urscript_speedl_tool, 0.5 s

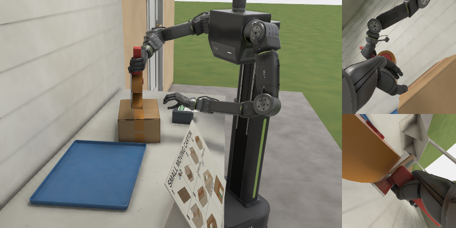R -189 346 1306, -88 15 -45, 47 43 -77, 0, tips 30 51 88, 16 27 65, 5 25 64, -7 22 62, -18 24 63. L -10 558 1419, -83 53 17, 52 85 -10, 24, tips 12 -18 105, 17 -55 105, 3 -55 105, -11 -56 102, -23 -58 92. Base. Camera 746, 1 40 92, 100 -1 0

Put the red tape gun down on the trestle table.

speedl(in_tool([0.002, -0.014, -0.005, 0.00, 0.00, 0.02]), a=5) # right
rq_move(255) # right
set_thumb([0.000, 0.000, 0.000]) # right
set_index([0.000, 0.000, 0.000]) # right
set_middle([0.000, 0.000, 0.000]) # right
set_ring([0.000, 0.000, 0.000]) # right
set_little([0.000, 0.000, 0.000]) # right
speedl(in_tool([0.001, -0.001, -0.001, 0.00, 0.00, 0.00]), a=5) # left
rq_move(192) # left
set_thumb([0.000, 0.000, 0.000]) # left
set_index([0.000, 0.000, 0.000]) # left
set_middle([0.000, 0.000, 0.000]) # left
set_ring([0.000, 0.000, 0.000]) # left
set_little([0.000, 0.000, 0.000]) # left
set_base([0.000, 0.000, 0.000])
